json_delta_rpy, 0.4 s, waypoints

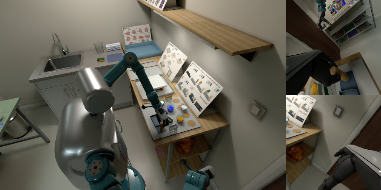R 494 -293 1026, 0 28 -96, 100 2 0, 71, tips 15 -12 123, 16 105 124, 6 43 74. L 430 85 987, 2 -2 -100, -42 91 -3, 18, tips 15 -28 124, 22 -63 125, 3 -60 125. Base. Camera 183 -503 1832, 16 73 -66, 96 -26 -6

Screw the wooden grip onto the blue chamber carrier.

{"right": {"position": {"x": 0.2, "y": 0.0, "z": 0.0}, "thumb": {"thumb_x": -0.2, "thumb_y": 0.0, "thumb_z": 0.2}, "index": {"index_x": -0.3, "index_y": -0.6, "index_z": 0.2}, "middle": {"middle_x": 0.0, "middle_y": 0.0, "middle_z": -0.1}}, "left": {"position": {"x": 0.0, "y": 1.1, "z": -0.7}, "rotation": {"roll": 0.2, "pitch": 0.2, "yaw": 0.0}, "grip": 0.22, "thumb": {"thumb_x": 0.0, "thumb_y": 1.2, "thumb_z": 0.0}, "index": {"index_x": 0.0, "index_y": -1.2, "index_z": 0.1}, "middle": {"middle_x": 0.1, "middle_y": -1.2, "middle_z": 0.0}}, "base": {"forward": 0.1, "left": 0.1, "turn_left": 0.0}}
